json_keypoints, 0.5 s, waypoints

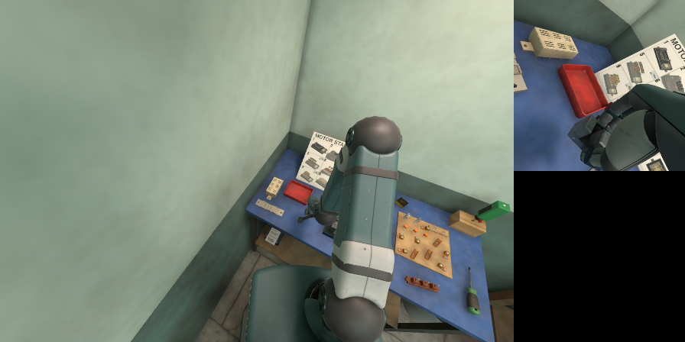R 460 -40 117, 2 -12 -99, 100 4 1, 15, tips 15 30 124, 21 60 125, 4 60 125. Base. Camera 15 181 956, 62 6 -78, 9 -100 0
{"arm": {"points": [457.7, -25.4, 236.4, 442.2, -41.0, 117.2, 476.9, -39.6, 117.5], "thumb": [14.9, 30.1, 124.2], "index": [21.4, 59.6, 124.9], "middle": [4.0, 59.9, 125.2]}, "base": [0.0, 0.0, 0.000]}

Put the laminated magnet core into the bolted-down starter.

{"arm": {"points": [450.4, -195.4, 228.7, 435.7, -210.8, 110.2, 454.7, -216.9, 110.3], "thumb": [16.4, 47.9, 118.8], "index": [20.6, 47.9, 120.4], "middle": [4.3, 54.8, 123.1]}}
